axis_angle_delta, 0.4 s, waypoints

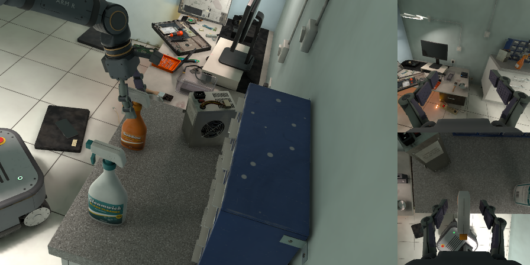R 356 -556 153, 22 -28 -94, -79 -62 0, 72. L 443 308 241, 69 -72 -7, -70 -69 16, 106. Camera -76 -1161 789, 55 48 -68, 77 -61 19

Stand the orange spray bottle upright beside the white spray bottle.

right position: 0.0 0.0 0.0; rotation: -0.72 -0.69 0.09 0.1; gripper: 2.5
left position: 0.0 0.0 0.0; rotation: -0.56 -0.71 -0.43 0.1
